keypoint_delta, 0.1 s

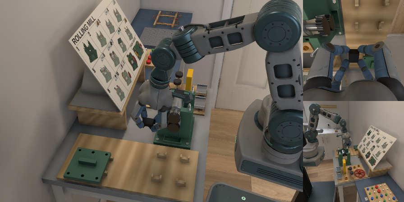R -4 698 747, -18 98 3, -84 -13 -53, 40, tips 0 -29 156, 31 0 157, 0 31 157, -30 0 157. Base. Camera 849, 0 63 77, 100 0 0

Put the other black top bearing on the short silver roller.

R542469526490498491516503506t500505498i489500496m500488496r510500496 B500500500
